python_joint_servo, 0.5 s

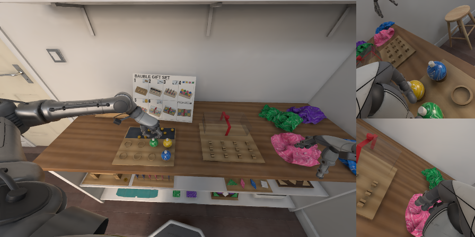R joints 52 108 -59 125 -106 45 -134, 477 -401 959, 0 0 -100, 100 0 0, 104, tips 9 -10 133, 25 112 135, 6 113 135, -11 113 131. L joints 47 79 -54 127 104 -52 -37, 493 250 875, 0 0 -100, -7 100 0, 12, tips 16 -31 122, 18 -71 123, 7 -47 80, -11 -43 71. Torso joints 667. Base. Head 14 42. Camera 135 20 1372, 72 18 -67, 24 -97 0
right.servo_j([0.901, 1.881, -1.024, 2.177, -1.846, 0.787, -2.344])
right.gripper.move(0.104)
right.move_thumb(0.009, -0.010, 0.133)
right.move_index(0.025, 0.112, 0.135)
right.move_middle(0.006, 0.113, 0.135)
right.move_ring(-0.011, 0.113, 0.131)
left.servo_j([0.826, 1.386, -0.939, 2.218, 1.808, -0.911, -0.637])
left.gripper.move(0.012)
left.move_thumb(0.016, -0.031, 0.122)
left.move_index(0.018, -0.071, 0.123)
left.move_middle(0.007, -0.047, 0.080)
left.move_ring(-0.011, -0.043, 0.071)
torso.move(0.667)
base.move(0.000, 0.000, 0.000)
head.move(0.244, 0.733)

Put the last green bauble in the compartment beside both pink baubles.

left.servo_j([0.801, 1.365, -0.959, 2.218, 1.760, -0.888, -0.630])
left.gripper.move(0.000)
left.move_thumb(0.018, -0.039, 0.122)
left.move_index(0.019, -0.062, 0.124)
